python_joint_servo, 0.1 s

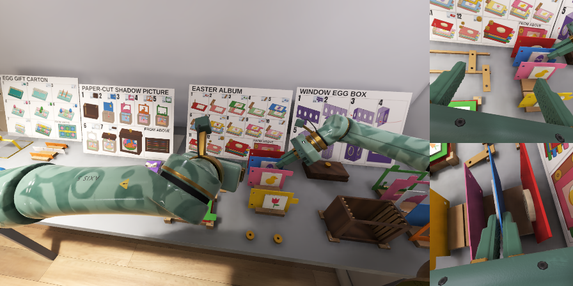R joints 31 80 -31 92 -75 75 -86, 469 -402 81, 24 68 -70, 86 -48 -17, 6. L joints 95 3 -87 118 61 -94 -76, 435 -159 214, 61 -55 -57, -67 -75 0, 90. Torso joints 261. Base. Head -22 39. Camera 178 -33 507, 72 -29 -63, -38 -93 0
right.servo_j([0.536, 1.397, -0.538, 1.598, -1.313, 1.315, -1.500])
right.gripper.move(0.006)
left.servo_j([1.663, 0.052, -1.521, 2.055, 1.065, -1.640, -1.321])
left.gripper.move(0.090)
torso.move(0.261)
base.move(0.000, 0.000, 0.000)
head.move(-0.388, 0.680)

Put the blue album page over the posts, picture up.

right.servo_j([0.620, 1.416, -0.517, 1.602, -1.352, 1.415, -1.464])
right.gripper.move(0.000)
head.move(-0.387, 0.680)
